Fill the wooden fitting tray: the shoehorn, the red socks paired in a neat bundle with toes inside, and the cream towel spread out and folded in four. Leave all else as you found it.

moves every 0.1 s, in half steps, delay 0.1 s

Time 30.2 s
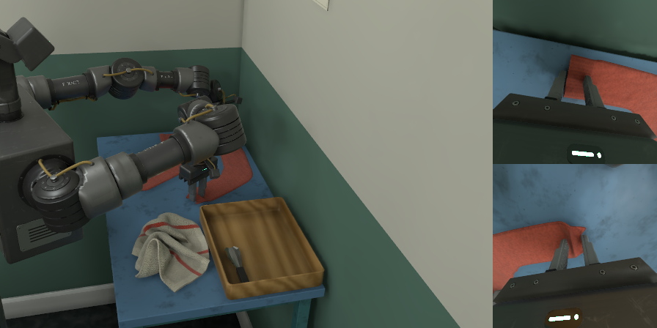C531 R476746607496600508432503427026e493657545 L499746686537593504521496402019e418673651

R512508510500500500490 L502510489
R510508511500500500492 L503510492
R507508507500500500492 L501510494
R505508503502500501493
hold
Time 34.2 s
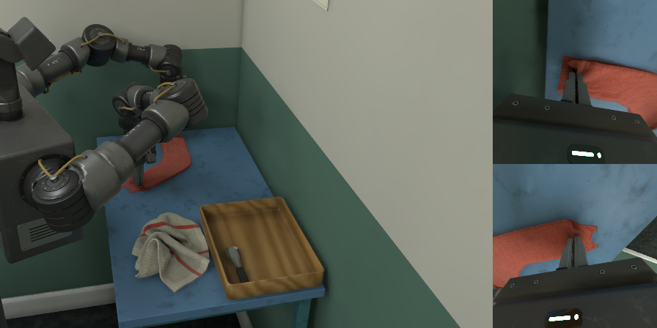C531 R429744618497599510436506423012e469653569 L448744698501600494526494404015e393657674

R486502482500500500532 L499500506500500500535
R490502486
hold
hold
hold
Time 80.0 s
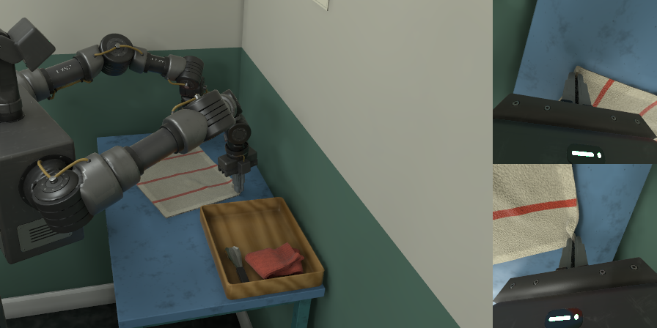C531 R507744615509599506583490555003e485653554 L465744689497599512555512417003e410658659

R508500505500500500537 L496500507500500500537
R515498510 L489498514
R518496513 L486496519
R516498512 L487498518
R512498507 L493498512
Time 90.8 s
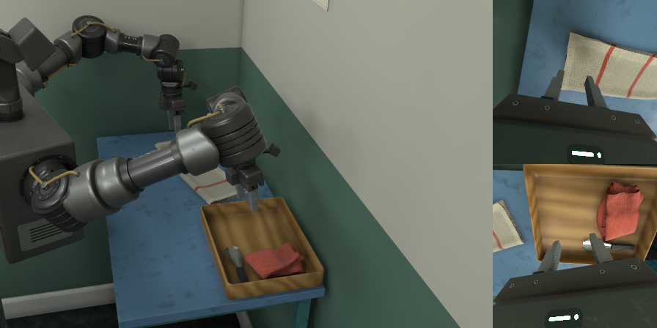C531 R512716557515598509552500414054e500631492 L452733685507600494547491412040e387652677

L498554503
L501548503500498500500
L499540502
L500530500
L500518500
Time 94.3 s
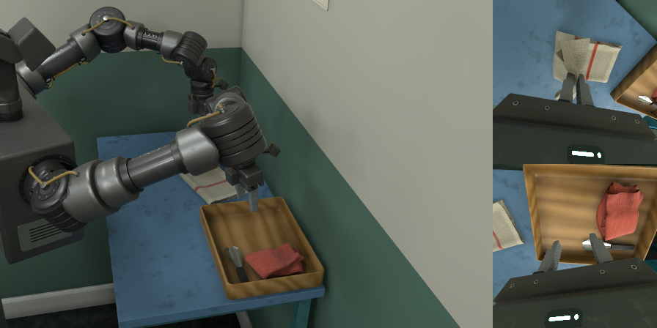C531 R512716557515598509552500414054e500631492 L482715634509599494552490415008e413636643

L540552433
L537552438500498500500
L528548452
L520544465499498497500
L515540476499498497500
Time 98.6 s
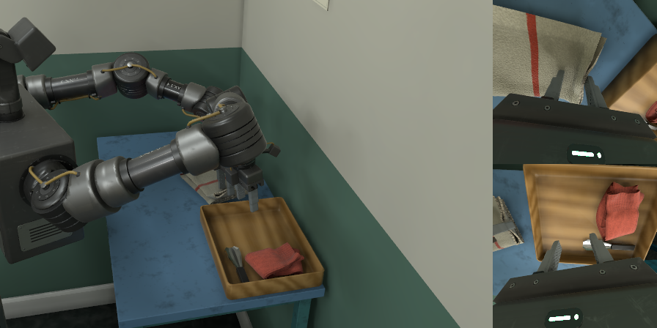C531 R512716557515598509552500414054e500631492 L498740608510599494554489417040e430658621

R500498500 L502472497502500501500
R498498503 L503444495505500503500
R496500518502500501500 L490426508508502505500
R490504539502500504500 L472424530509502508500
R483508572504500505500 L453444560507502507500
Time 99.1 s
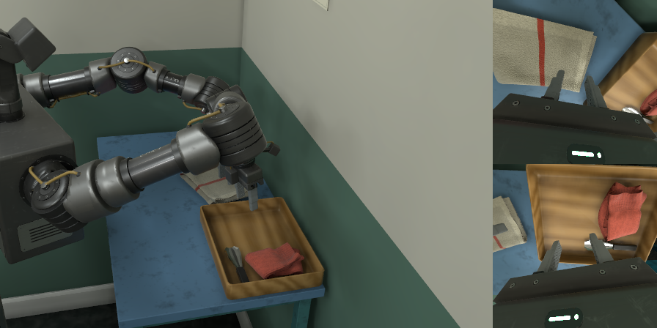C531 R511716561514599510552501414054e500631495 L496727610506600499554495416040e428649617

R478514599505500508500 L440468580507500507500
R476516613505498508500 L431482591507500507500
R477516611505498508500 L430486588507500507500
R477516608507500507500e486516590 L431482587508502505500e452458569
R475518607507500507500 L431482584507502507500e451458559
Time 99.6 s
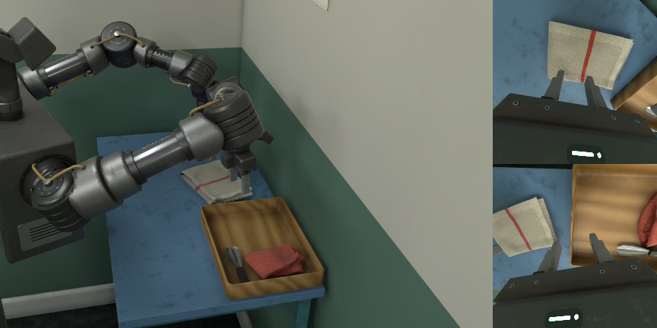C531 R505720588507599514552508415054e498636518 L479721632501600506553504416040e418638637

R473526603507498507500 L430482586507500507500
R470538597506498509500 L431484587507500507500
R472546575507500507500 L433486588509500508500
R475546551506500506500 L433484588510500506500
R485528524 L432482585508502505500
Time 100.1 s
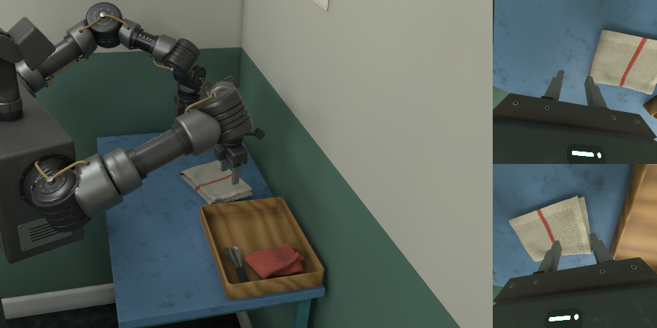C531 R498730609500598519552516416054e495645536 L462717654496599513553513416040e405631651

L432482585507502507500
L436484580507500507500
L445486569508500505500
L467490541505500503500e476486511
L488496516
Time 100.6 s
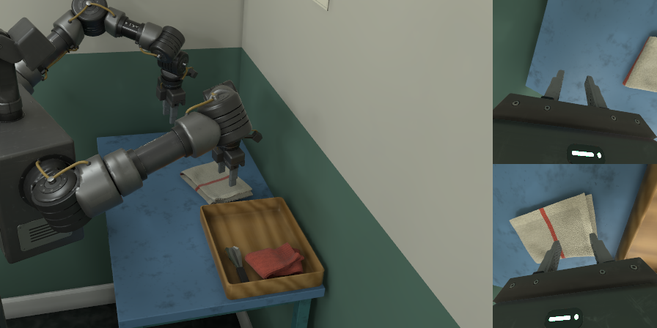C531 R497731610500598520552517416054e495646537 L447713672491598519551520417040e394627659

hold
L501500498
hold
R499512497500500500506
R503534492
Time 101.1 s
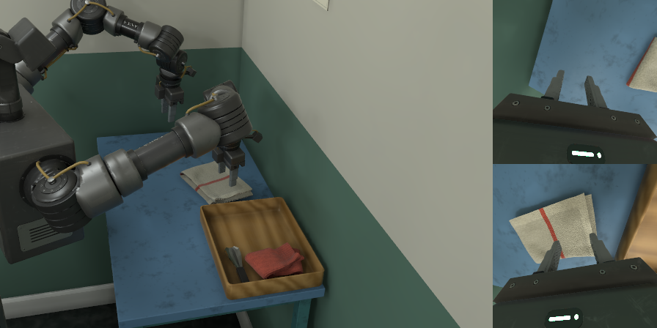C531 R497731610500598520552517416058e495646537 L447713673491598519551521417040e394627659

R503550488
R506554487499500497500
R504548490
R500538496
R498526499
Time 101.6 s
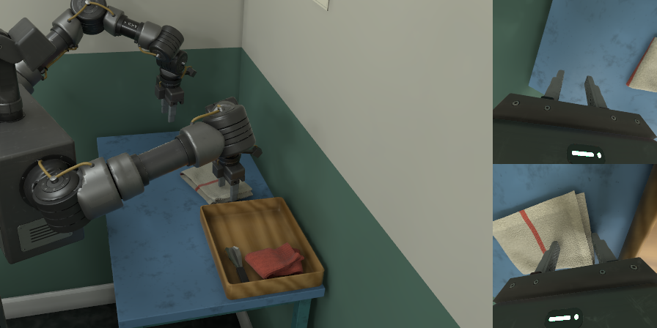C531 R498744608501598519552516416061e498654536 L447713672491598519551521417040e394627659

R500512500
hold
hold
R497504505499500502490
R495506508499500502490
R494504510500500500490
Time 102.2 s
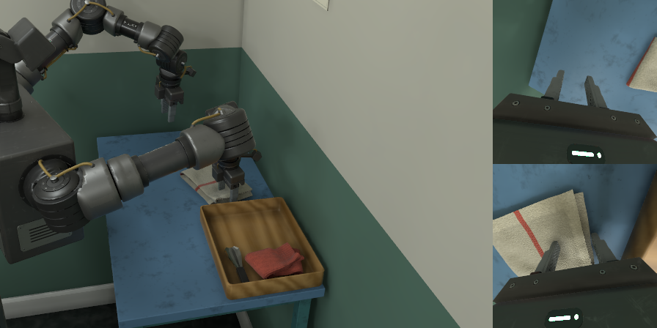C531 R498745609500598520552517416051e497655537 L447713672491598519551521417040e394627659

R494504510498500499490
R494504510498500499490
R493504512498500499490
R493506512500500500490
R494506510500500500490
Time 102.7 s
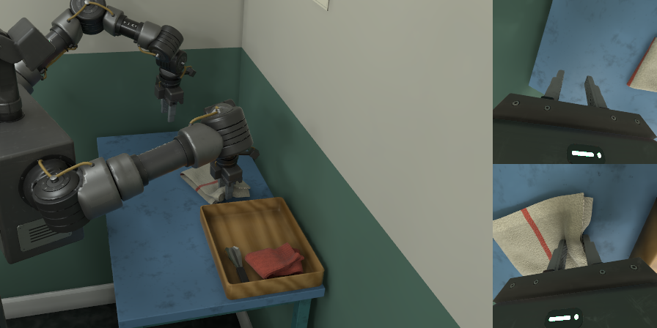C531 R496745611501598520552516416026e496655540 L447713672491598519551521417040e394627659

R497506505500500500490
R499506502497500501490
R500508500497500501490
R500508500498500499491
R498508499498500499492
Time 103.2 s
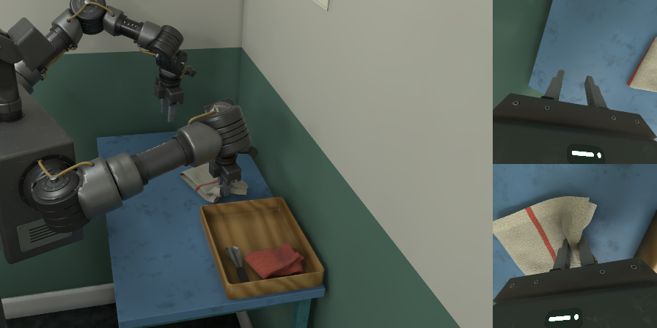C531 R496744612501598520552516416016e495655541 L447713672491598519551521417040e394627659

R498508499498500499492
R500510500499500502492
hold
hold
R499474502497488498500e489472507
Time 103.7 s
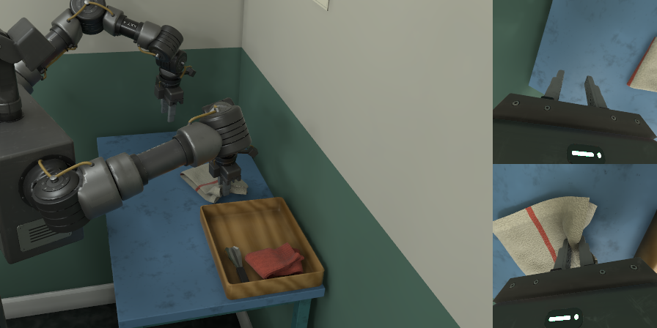C531 R496744612500598520552517416015e496655540 L447713672491598519551521417040e394627659

R499440506495476497500e478448512
R497414508493468496493e471434512
R496404507495466497493e468432510
R497402501495464497494
R497406493495462497500
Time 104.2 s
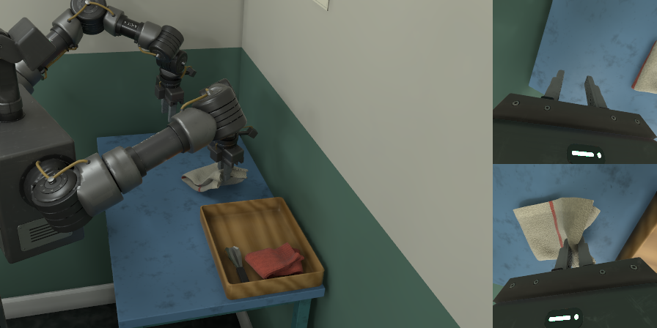C531 R495727614499599516570512430013e489640542 L447713672491598519551521417040e394627659

R499412483495462497500
R498416473495460497500
R498420458493462496500
R496424446492462497500
R498426440494462499500
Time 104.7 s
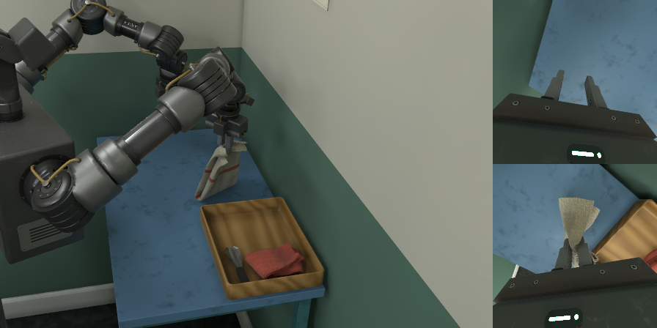C531 R495705607498599511590507457012e483624536 L447713672491598519551521417040e394627659

R498430435494462499500
R498440432495462497500
R495452429495462497500
R495468421495462497500
R497480418494462499500
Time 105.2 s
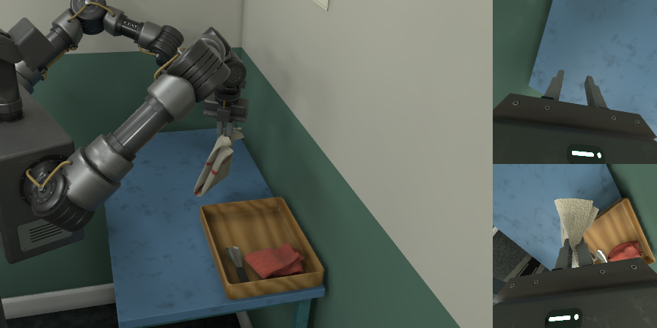C531 R494689587498600505600503492012e480611521 L447713672491598519551521417040e394627659

R498494413494462499500
R497506415495464497500e502480433
R497518418495466497500
R496526427494468499500
R495542447496478500500
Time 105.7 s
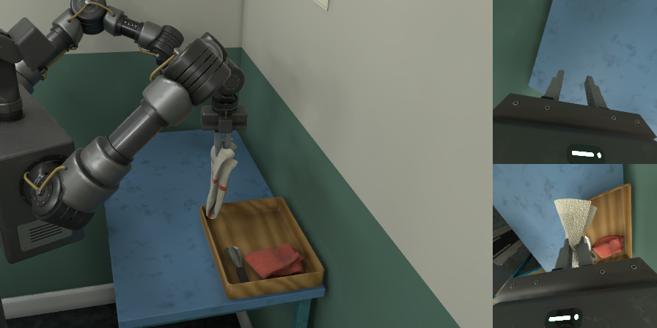C531 R493690568499600501598501520012e482608504 L447713672491598519551521417040e394627659

R495554473497490501500e531530484
R498562492498498503500e542546501
R504562500
R525560506500498504500
R545554512
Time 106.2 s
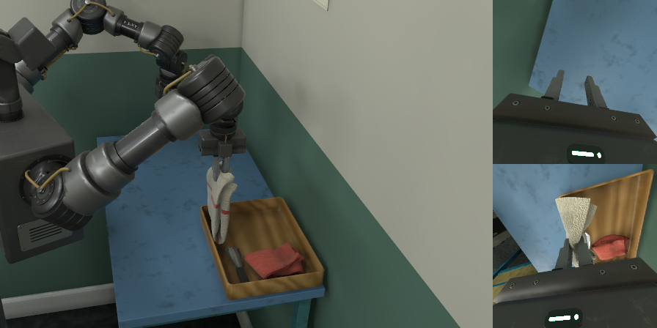C531 R495706563497600498596503526012e490617504 L447713672491598519551521417040e394627659

R562550518500498504500e532554527
R570550520e532556532
R568552519498500503500e525550535
R565550517
R560550517501498503500e519552533
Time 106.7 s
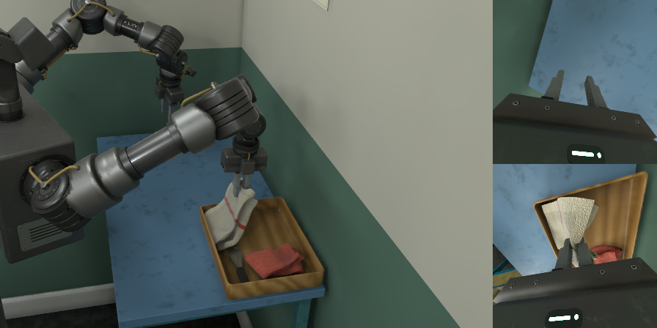C531 R510718567494600497596507526012e497630513 L447713672491598519551521417040e394627659

R557552515501498503500e519558533
R549554512500500504500
R541552509
R530548509
R524546508499498502500
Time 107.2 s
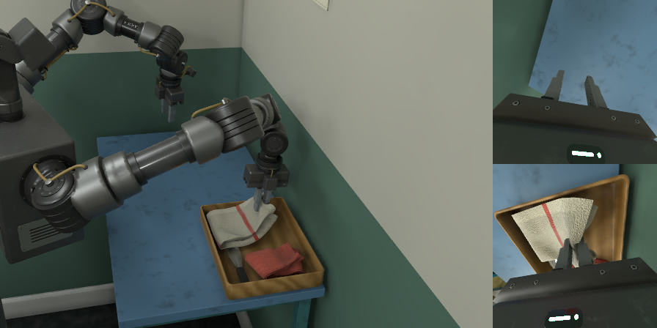C531 R523733571491600497596509526012e500642521 L447713672491598519551521417040e394627659

R518544504e510546518
R517540503
R511526502
hold
hold
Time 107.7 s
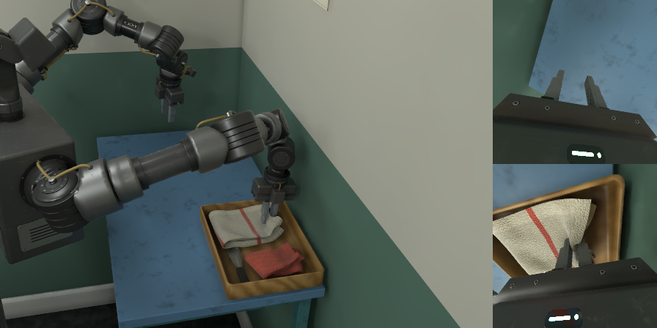C531 R527741572490599496596510526012e502650524 L447713672491598519551521417040e394627659

hold
R500500500501500503500
R500502500
hold
hold
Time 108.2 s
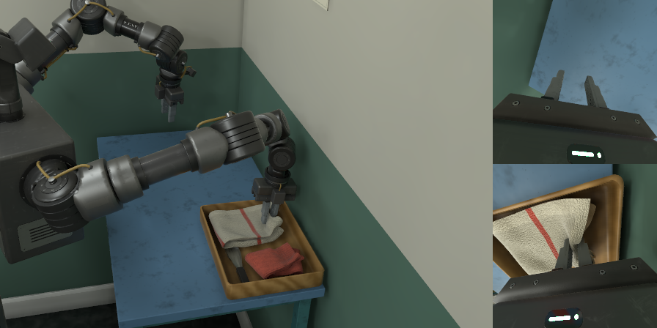C531 R527741572490599497596511526012e502650524 L447713672491598519551521417040e394627659

R506500501500500500534
R514502504
R516502505
R511502502
R504500500
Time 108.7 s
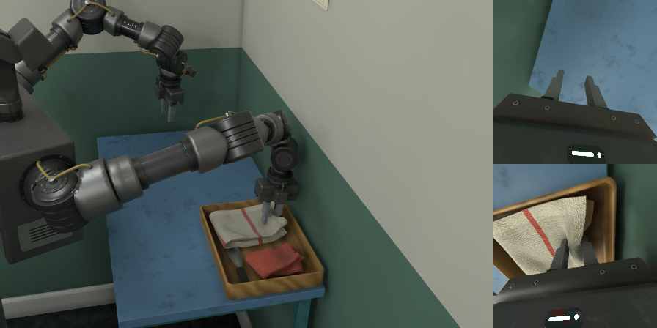C531 R529741573490599497596511526045e501651526 L447713672491598519551521417040e394627659

hold
hold
hold
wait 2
R500472500
R498444499
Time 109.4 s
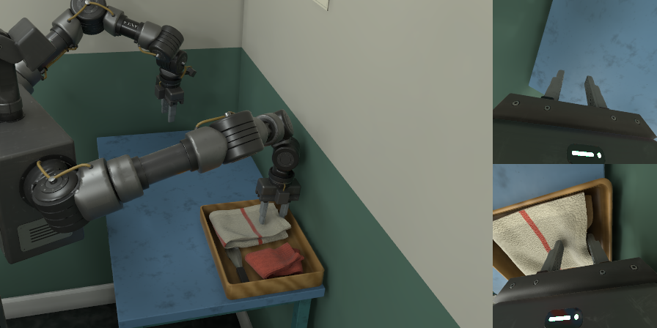C531 R529740572489599497596511526046e501650526 L447713672491598519551521417040e394627659

R495418490
R489410476
R481418451
R473440426
R468456412
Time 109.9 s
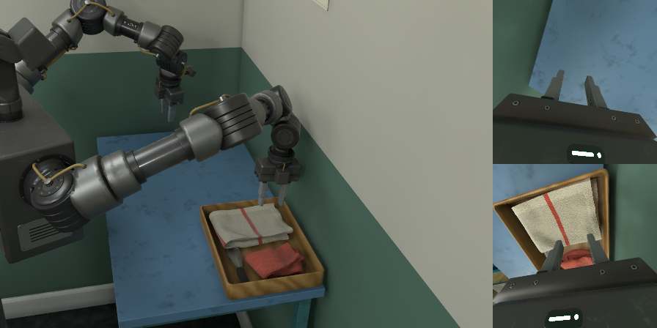C531 R526720563490599497596510526046e500636514 L447713673491598519551521417040e394627659

R464462407
R464462407
R464462407e482460401
R463464408e475460404
R461464405
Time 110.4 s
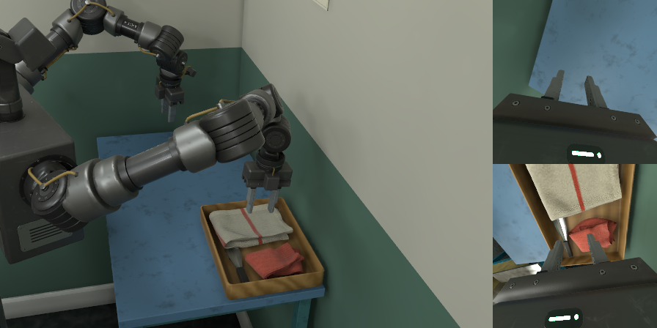C531 R517710540490599497596510526046e497627487 L447713672491598519551521417040e394627659

R463464406
R466464408e468482412
R469466414e460476421
R472472428e466482434
R481482455
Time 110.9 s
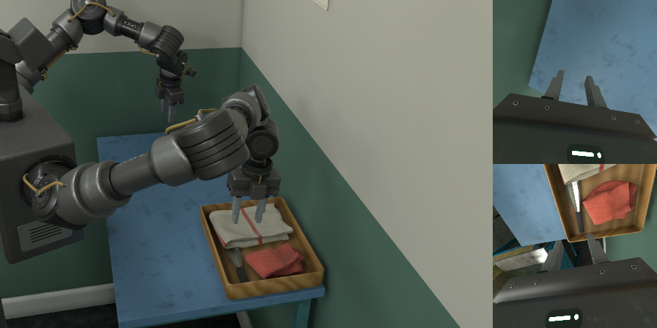C531 R508701517490599497596510526046e489622464 L447713672491598519551521417040e394627659

hold
hold
hold
hold
hold
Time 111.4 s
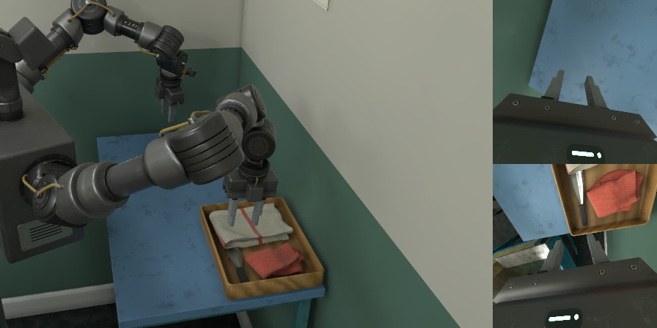C531 R507701515490599497596511526046e488622462 L447713672491598519551521417040e394627659

hold
R500498500
hold
hold
hold
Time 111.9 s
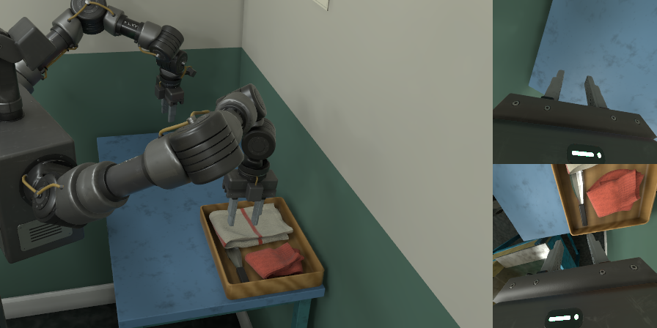C531 R507700515490599497596511526046e488622462 L447713672491598519551521417040e394627659

R498500499
hold
hold
hold
hold
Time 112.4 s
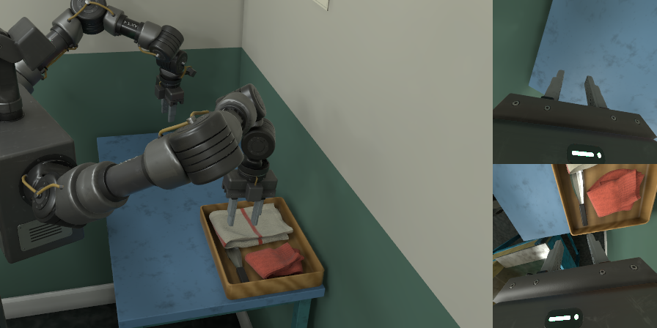C531 R507701515490599497596511526046e488622462 L447713672491598519551521417040e394627659

hold
hold
hold
hold
hold
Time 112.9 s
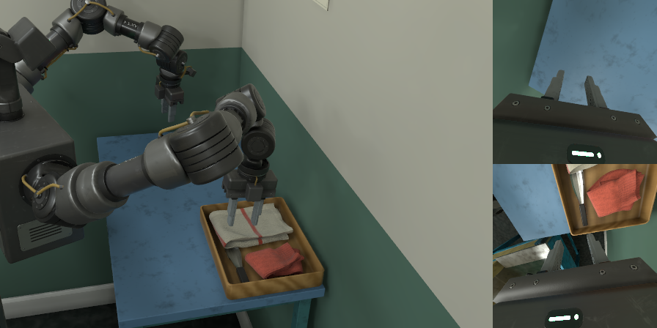C531 R507701515490599497596511526046e488622462 L447713672491598519551521417040e394627659

done
